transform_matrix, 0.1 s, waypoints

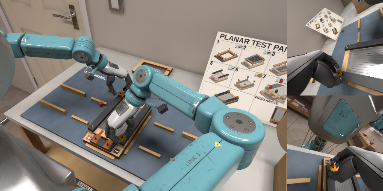R 388 -62 67, 0 0 -100, -83 56 0, 19, tips 14 30 124, 24 65 125, 7 63 125. L 567 63 82, 0 1 -100, -73 69 1, 28, tips 20 -26 124, 24 -69 125, 6 -69 125. Base. Camera 64 -313 614, 66 35 -67, 47 -88 0
right matrix: -0.564 -0.826 0.005 0.388 -0.826 0.564 -0.001 -0.062 -0.002 -0.004 -1.000 0.067; gripper: 0.019; thumb: 0.014 0.030 0.124; index: 0.024 0.065 0.125; middle: 0.007 0.063 0.125
left matrix: -0.685 -0.728 -0.005 0.567 -0.728 0.685 0.005 0.063 -0.001 0.007 -1.000 0.082; gripper: 0.028; thumb: 0.020 -0.026 0.124; index: 0.024 -0.069 0.125; middle: 0.006 -0.069 0.125
base: 0.000 0.000 0.000

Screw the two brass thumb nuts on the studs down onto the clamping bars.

right matrix: -0.985 -0.174 0.000 0.389 -0.174 0.985 0.000 -0.064 0.000 0.000 -1.000 0.067; gripper: 0.003; thumb: 0.016 0.042 0.121; index: 0.023 0.058 0.123; middle: 0.006 0.056 0.123
left matrix: 0.000 -1.000 0.000 0.568 -1.000 0.000 0.000 0.061 0.000 0.000 -1.000 0.083; gripper: 0.031; thumb: 0.016 -0.023 0.124; index: 0.024 -0.071 0.125; middle: 0.006 -0.070 0.125
base: 0.000 -0.001 0.000
